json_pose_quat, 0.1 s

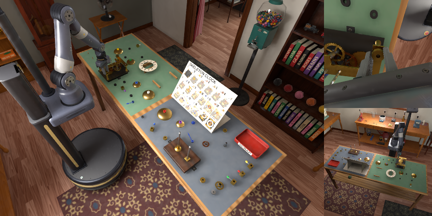R 369 151 105, 0 -1 -100, -89 -45 0, 25. Base. Camera 1 -1084 1099, 38 52 -77, 80 -60 -1
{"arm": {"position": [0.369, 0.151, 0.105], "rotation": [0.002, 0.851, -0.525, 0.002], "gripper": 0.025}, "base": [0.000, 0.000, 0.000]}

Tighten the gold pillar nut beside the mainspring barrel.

{"arm": {"position": [0.368, 0.152, 0.106], "rotation": [0.003, 0.708, -0.707, 0.002], "gripper": 0.015}}
